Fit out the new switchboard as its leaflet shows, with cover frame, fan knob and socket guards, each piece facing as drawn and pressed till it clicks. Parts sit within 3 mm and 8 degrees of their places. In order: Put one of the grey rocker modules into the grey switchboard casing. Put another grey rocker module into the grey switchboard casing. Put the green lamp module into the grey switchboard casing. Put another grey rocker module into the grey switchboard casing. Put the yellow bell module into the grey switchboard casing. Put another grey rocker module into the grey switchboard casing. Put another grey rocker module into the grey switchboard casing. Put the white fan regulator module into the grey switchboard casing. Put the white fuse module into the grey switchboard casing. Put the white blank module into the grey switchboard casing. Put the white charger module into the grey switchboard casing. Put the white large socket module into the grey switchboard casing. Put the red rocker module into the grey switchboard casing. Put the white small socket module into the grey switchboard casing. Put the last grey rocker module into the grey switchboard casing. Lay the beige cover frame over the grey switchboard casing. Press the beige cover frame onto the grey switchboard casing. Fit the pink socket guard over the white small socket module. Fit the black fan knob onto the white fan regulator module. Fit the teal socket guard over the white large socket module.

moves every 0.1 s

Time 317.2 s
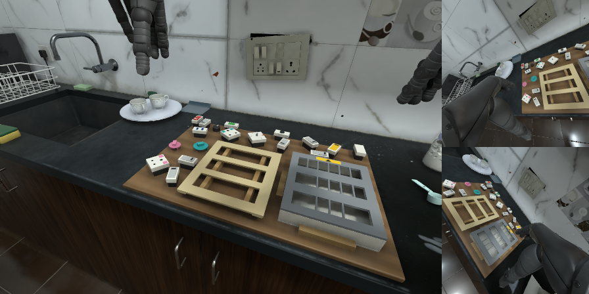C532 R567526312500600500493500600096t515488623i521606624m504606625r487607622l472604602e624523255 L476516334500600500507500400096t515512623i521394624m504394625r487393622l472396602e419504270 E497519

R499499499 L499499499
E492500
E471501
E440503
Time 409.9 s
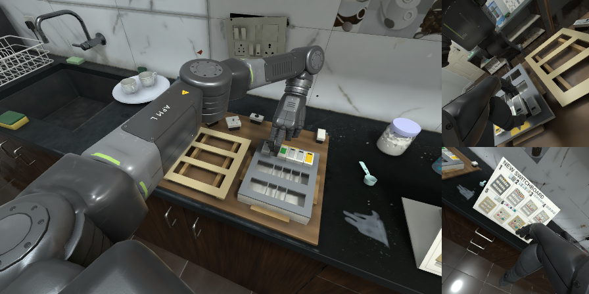C546 R640582223500600500539500592096t515488623i521606624m504606625r487607622l472604602e604578144 L538612365499600499537501593043t515483624i523425626m506425625r490457556l478458551e491558343 E538544

hold
hold
Lt501476495i500512498
hold
hold
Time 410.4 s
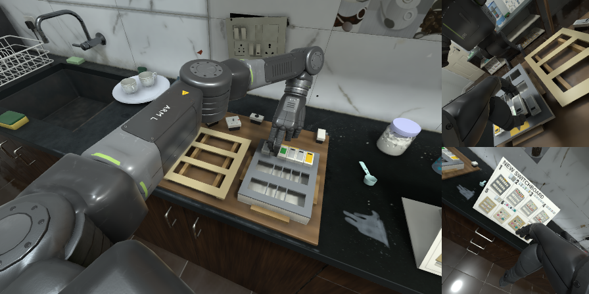C546 R640582223500600500539500592096t515488623i521606624m504606625r487607622l472604602e604578144 L538612365499600499537501593043t515483624i524426626m506425625r490457556l478458551e491558343 E538544

hold
L498499501
hold
hold
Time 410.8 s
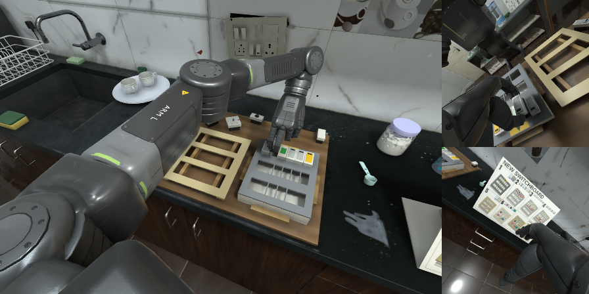C546 R640582223500600500539500592096t515488623i521606624m504606625r487607622l472604602e604578144 L538612365499600499537501593043t515483624i524426626m506425625r490457556l478458551e491558343 E538544

hold
L499500500t503469492i498516497m500515496
Lt503467491i498516496
L500501500500499499500i498517496m499516495
L501501500t503467490
L501502500
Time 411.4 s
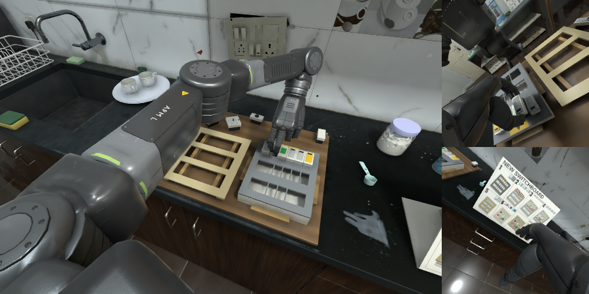C546 R640582223500600500539500592096t515488623i521606624m504606625r487607622l472604602e604578144 L538613365500600499536500593042t515483624i524426626m506425625r490457556l478458551e491558343 E538544

L500504500500499500500
L499505501
L499505501
L499505500
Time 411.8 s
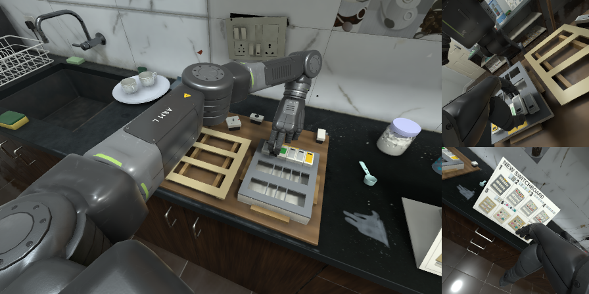C546 R640582223500600500539500592096t515488623i521606624m504606625r487607622l472604602e604578144 L538615366500600499535501594042t515483624i524426626m506425625r490457556l478458551e491559343 E538544

L499505500e501499499
L499505500
L499504500
L499505500
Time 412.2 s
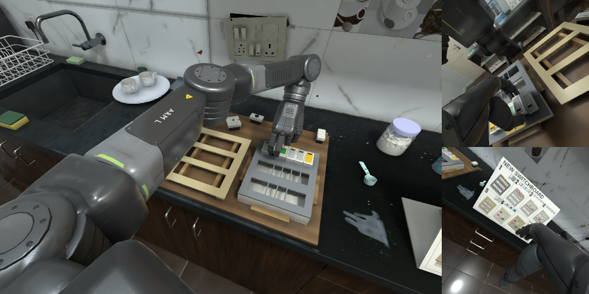C546 R640582223500600500539500592096t515488623i521606624m504606625r487607622l472604602e604578144 L538618366500600499535501594042t515483624i524426626m506425625r490457556l478458551e492560342 E538544

L498505500
L498506500
L498508501
L498509501
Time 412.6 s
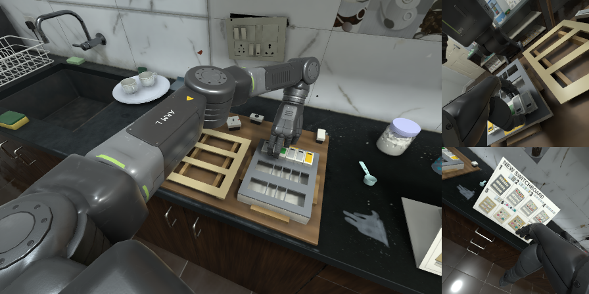C546 R640582223500600500539500592096t515488623i521606624m504606625r487607622l472604602e604578144 L538620366500600499535500594042t515483624i524426626m506425625r490457556l478458551e492561343 E538544

L499508501
L499508500
L499510500
L498512501
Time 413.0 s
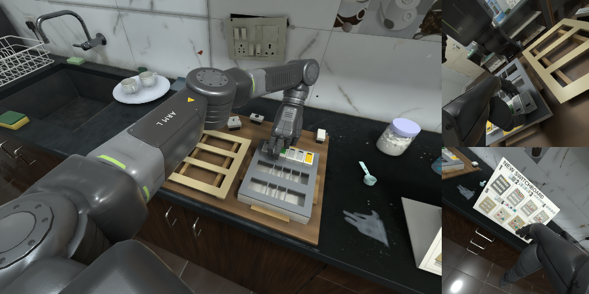C546 R640582223500600500539500592096t515488623i521606624m504606625r487607622l472604602e604578145 L539621366500600500535500594042t515483624i524426625m506426625r490457556l478458551e493562343 E538544

L499513501
L499513501
L499514501
L499517501
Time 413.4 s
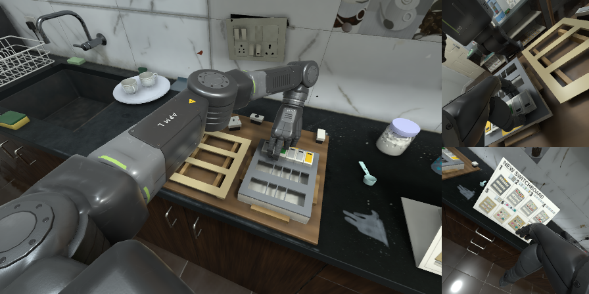C545 R640582223500600500539500592096t515488623i521606624m504606625r487607622l472604602e604578145 L539621366500600500535500594042t515483624i524426625m506426625r490457556l478458551e493562343 E538544

L500501502
L499500502
L499501502
hold
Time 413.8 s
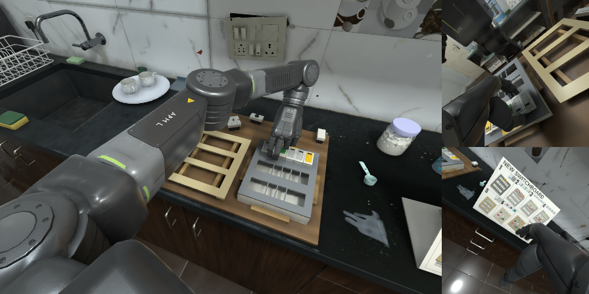C546 R640582223500600500539500592096t515488623i521606624m504606625r487607622l472604602e604578144 L538621366500600499535501594042t515483624i524426625m506425625r490457556l478458551e492562342 E538544

hold
hold
L498500501t502478496i499511498m500510497
L498499501t500495500i500503500m500503500
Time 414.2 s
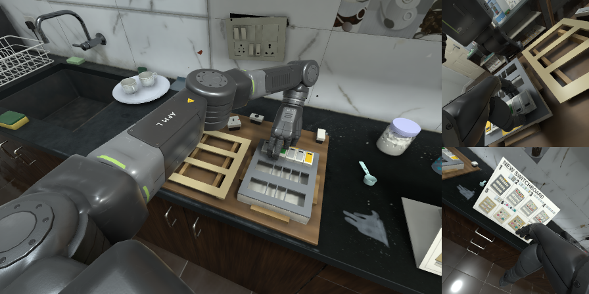C546 R640582223500600500539500592096t515488623i521606624m504606625r487607622l472604602e604578144 L538621366500600499535501594043t515483624i524426625m506425625r490457556l478458551e492562342 E538544

Lt500501500i500499500m500499500
Lt500501500i500498500m500499500
Lt500501500i500498500m500498500
L499499500t500502500i500498500m500498500
L499493500t501506500i500494500m500494500r500501502l500501501
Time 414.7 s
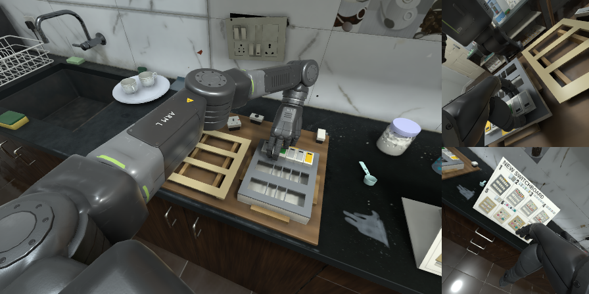C546 R640582223500600500539500592096t515488623i521606624m504606625r487607622l472604602e604578144 L538621366500600499535501594048t514486624i524423626m506422625r490457556l478458551e492562342 E538544

L499487500t501504500i500495500m500494500r500503503l500501504
L494481501t501502500m500497500r500502506l500501503
L486481501r500501504l501501505
L474487503t500499500m501501500l500500503
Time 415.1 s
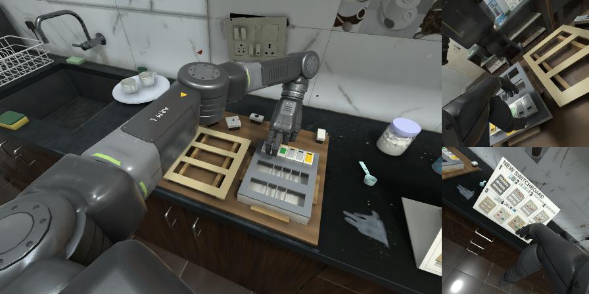C546 R640582223500600500539500592096t515488623i521606624m504606625r487607622l472604602e604578144 L536615366500600500535500594057t515489624i524418626m506418625r490460561l478460555e488559344 E538544

L462495505r500500502l500500503e456493513
L448499507r500500502e444494513
L439499507500500500500r500500502e439495511
L434499507r500500502l501500501e436496506
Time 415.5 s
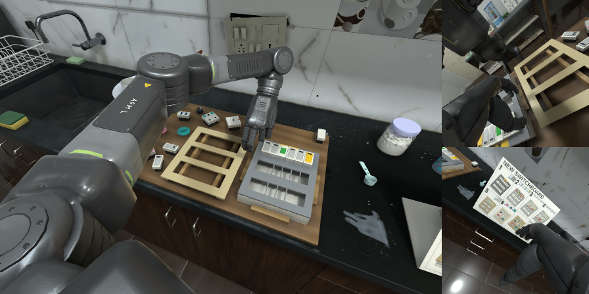C546 R640582223500600500539500592096t515488623i521606624m504606625r487607622l472604602e604578144 L517614368500600500535500594056t515488624i524418626m507418625r490460563l478460558e467556349 E538544

L434500508500499500500r500500502e439498501
L434500508r500500502e443497497
L434499508l500501501
L435499508
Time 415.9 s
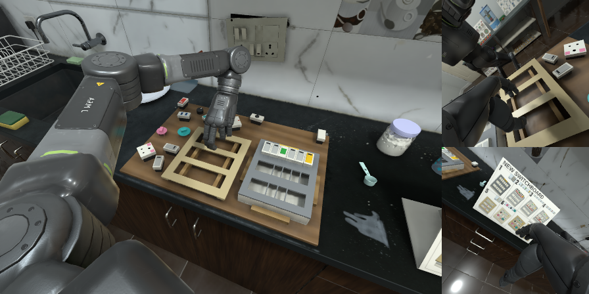C546 R641582223500600500539500592096t515488623i521606624m504606625r487607622l472604602e604578144 L491614370501600501535499594056t515488624i524418626m507418625r490460565l479460559e443556348 E538544

L435501508
L437502508
L443505507
L456512505
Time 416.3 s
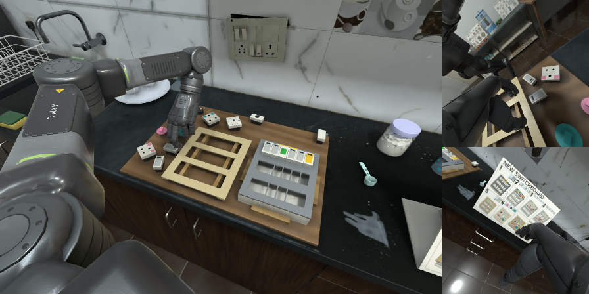C546 R641582223500600500539500592096t515488623i521606624m504606625r487607622l472604602e604578144 L465615373501600500534499594056t515488624i524418626m507418625r490460566l478461560e426556342 E538544

L467517504
L481516503
L492511502
L498506501
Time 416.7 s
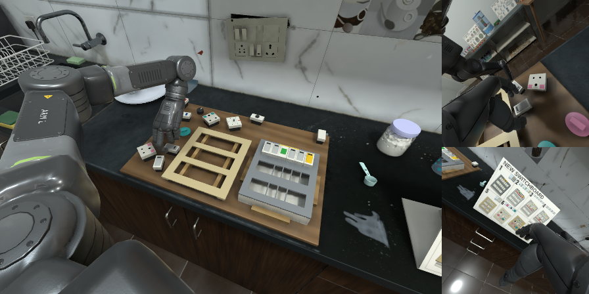C546 R641582223500600500539500592096t515488623i521606624m504606625r487607622l472604602e604578144 L456621374500600500535500594056t515488624i524418626m507418625r490460566l478461560e421558339 E538544

Le500497500
hold
hold
L501499500500499500500
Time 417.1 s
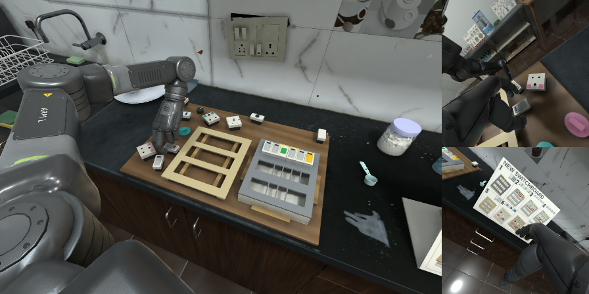C546 R641582223500600500539500592096t515488623i521606624m504606625r487607622l472604602e604578144 L455621373500600500535500594056t515488624i524418626m507418625r490460566l478461560e421557339 E538544

hold
hold
Lt500495500i499505500m500505500
hold
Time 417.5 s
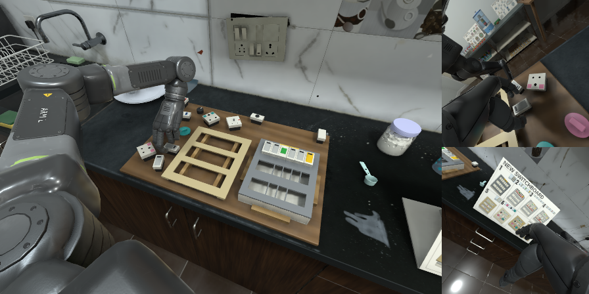C546 R641582223500600500539500592096t515488623i521606624m504606625r487607622l472604602e604578144 L456621373500600500534500594051t515486624i524420626m507421625r490460566l478461560e421557339 E538544

Lt500495500i500505500m500505500
Lt500496500i500506500m500505500
Lt500496500m500505500
Lt500496500m500503500
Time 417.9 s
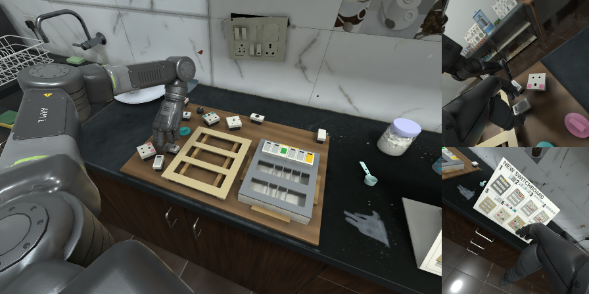C546 R641582223500600500539500592096t515488623i521606624m504606625r487607622l472604602e604578144 L456621373500600500534500594039t515481624i524427626m507427625r490460566l478461560e421557339 E538544

Lt500498500i500502500
Lt500491499i500506499m500505499r500500498l501500498
L501501500t500499500i500501500m500501500r500500501l501500500
L502503499i500499500m500499500r500500501
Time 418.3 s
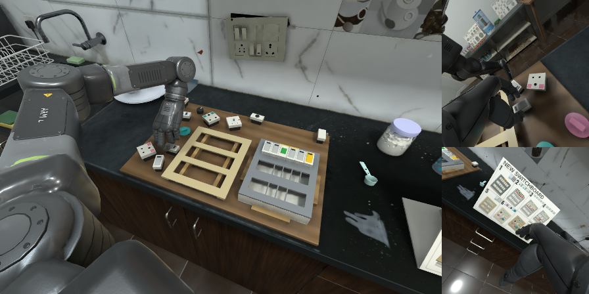C546 R641582223500600500539500592096t515488623i521606624m504606625r487607622l472604602e604578144 L456622373500600500534500594031t515476624i524430625m507430625r490460565l479461559e421557339 E538544

L502507499i500497500l500500501
L501510500
L500510500
L500508500
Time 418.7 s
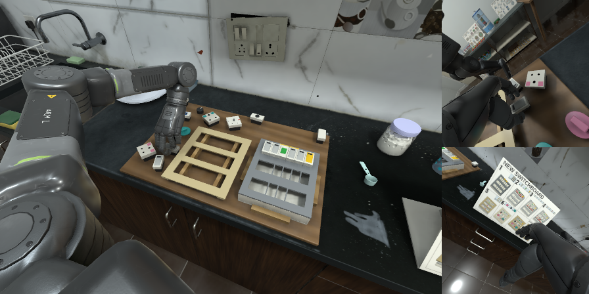C546 R641582223500600500539500592096t515488623i521606624m504606625r487607622l472604602e604578144 L456625373500600500534500594036t515479624i524428625m507427625r490460566l479461560e421558340 E538544

L500505500
hold
hold
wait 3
L501500501
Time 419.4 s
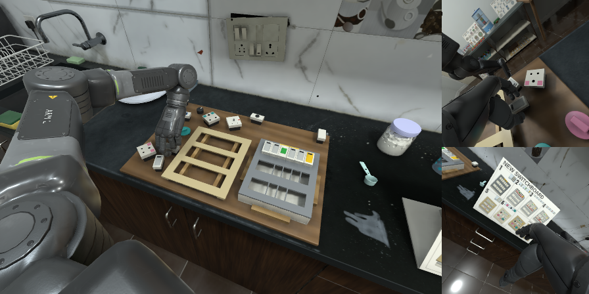C546 R641582223500600500539500592096t515488623i521606624m504606625r487607622l472604602e604578144 L456626373500600500534500594036t515479624i524428625m507427625r490460566l479461560e422559340 E538544

hold
L501500500
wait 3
Lt500495500i500504500m500505500
L500499500
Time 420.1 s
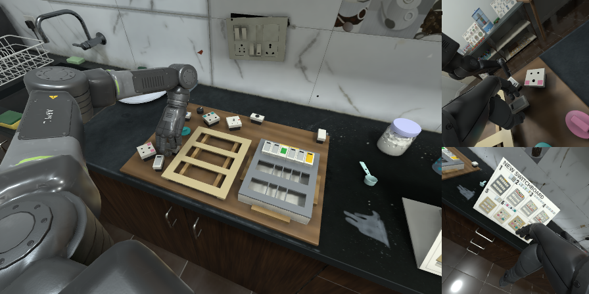C546 R641582223500600500539500592096t515488623i521606624m504606625r487607622l472604602e604578144 L456627373500600500534500594035t515478624i524429625m507428625r490460566l479461560e422559340 E538544

Lt500495500i500504500m500505500
Lt500496500i500504500m500505500
L500499501t500496500i500504500m500505500
Lt500496500i500504500m500505500
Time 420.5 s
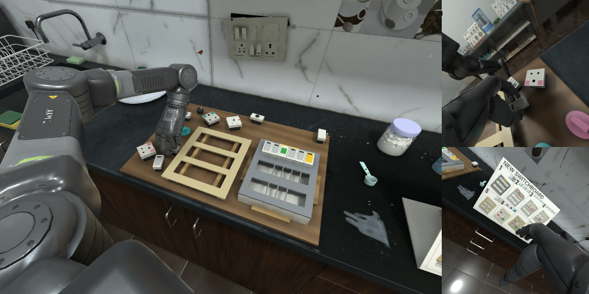C546 R641582223500600500539500592096t515488623i521606624m504606625r487607622l472604602e604578144 L456626373500600500534500594023t515472624i524434625m507435625r490460566l479461560e422559340 E538544

Lt500501500i500504500m499500500
Lt500496499i500501500m500502499
Lt501487496i499504498m500506497r500500498l500500498
Lt502478493i499508497m500510496r500500497
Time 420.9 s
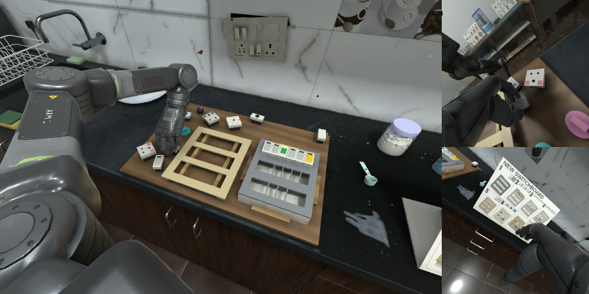C546 R641582223500600500539500592096t515488623i521606624m504606625r487607622l472604602e604578144 L456626373500600500534500594021t515472624i524436625m507436625r490460566l479461559e422559340 E538544

L501496500t502477493i499510497m499511496l501500497
L500491500r500500497
L501482500r500500497l501499497
L502472500500499500500t501480493i498511497r500500497
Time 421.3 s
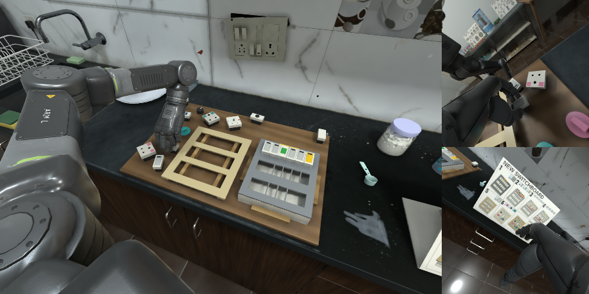C546 R641582223500600500539500592096t515488623i521606624m504606625r487607622l472604602e604578144 L456623373500600500534500594019t516470624i524436625m506436625r490460562l479461556e421558340 E538544

L507468498500496500500m500512495r500500497l500500498
L515474495500492500500r500500497l500500498
L527484491500486501500
L540493487500479500500t502479493r500499498l500499498e511496506
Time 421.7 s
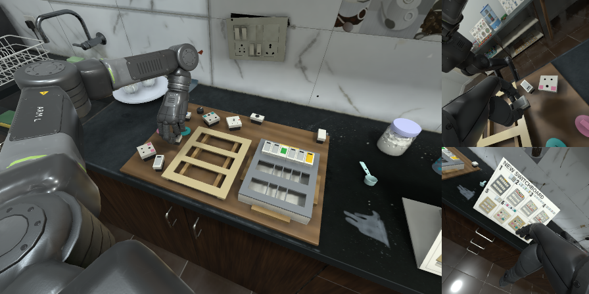C546 R641581223500600500539500592096t515488623i521606624m504606625r487607622l472604602e604578144 L462613371500600501523499597019t515470624i523436625m507436625r491460559l479460553e422556340 E538544

L550498484499473500500
L557500482500469500500
L560500480500467500500r499499499l500499499
L561500480500467499500e508500503
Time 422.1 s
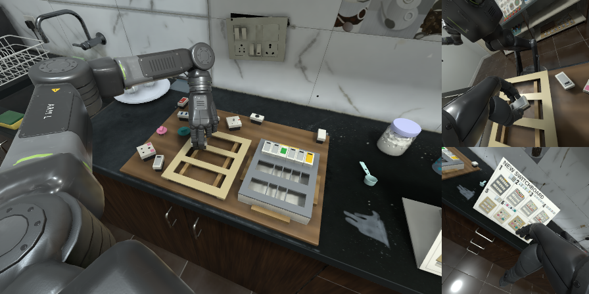C546 R641582223500600500539500592096t515488623i521606624m504606625r487607622l472604602e604578144 L484612365499600501482499598019t516470624i523436625m507436625r490459557l479459552e426556342 E538544

L561500480500466499500e508499503
L561500480500466499500r500499499e510500504
L561500480500466499500e511499504
L561500480500467498500e512498504
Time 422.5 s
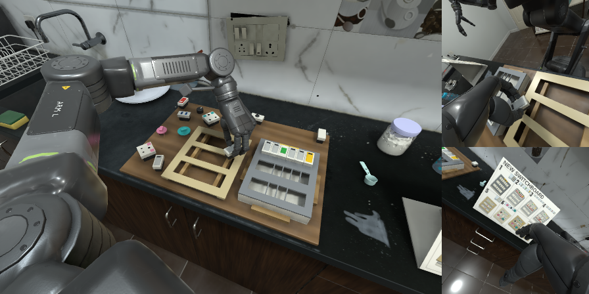C546 R640581223500600500539500592096t515488623i521606624m504606625r487607622l472604602e604578144 L509612357498600500439499579019t516470624i523436625m507436625r490458556l478458551e431555344 E538544

L559500481501468498500e516497505
L554500482501470499500e517496505
L546501484500474499500e520493505
L536505488500480499500
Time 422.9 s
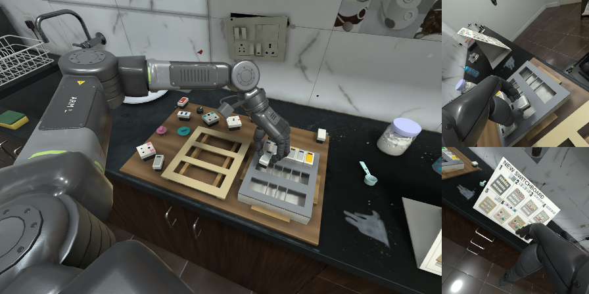C546 R640582223500600500539500592096t515488623i521606624m504606625r487607622l472604602e604578144 L531612350498600500412499548019t516470624i523436625m507436625r490458556l478458551e438553347 E538544

L523507493501487499500
L511508497501493499500
L503505500
L500502500500499499500
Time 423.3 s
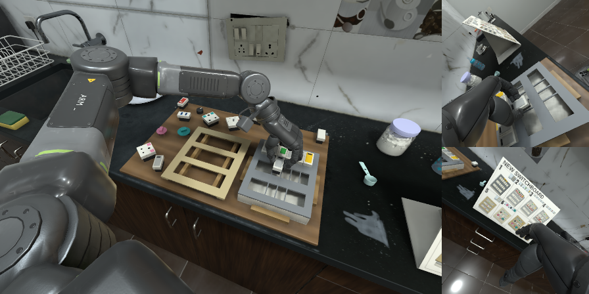C546 R640582223500600500539500592096t515488623i521606624m504606625r487607622l472604602e604578144 L538615348499600500407499537019t516470624i523436625m507436625r490458556l478458551e442553347 E538544

L500500500
hold
hold
L499500500500501499500
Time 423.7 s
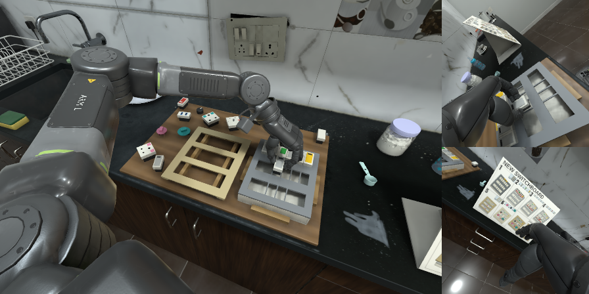C546 R641582223500600500539500592096t515488623i521606624m504606625r487607622l472604602e604578144 L538615348500600500407500536019t516470624i523436625m507436625r490458556l478458551e442553347 E538544

L499501500500502498500
L499503500
L499504500499501499500
L500505500
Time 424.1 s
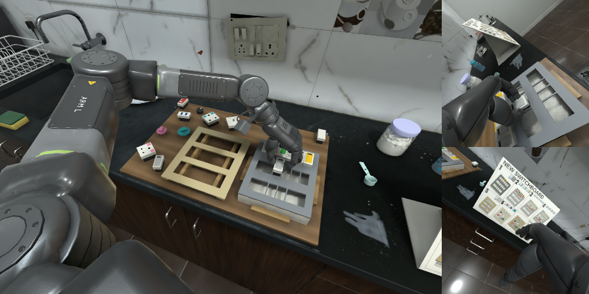C546 R641582223500600500539500592096t515488623i521606624m504606625r487607622l472604602e604578144 L538617348502600499408502538019t516470624i523436625m507436625r490458556l478458551e442554347 E538544

L500505500
L499504500
hold
hold
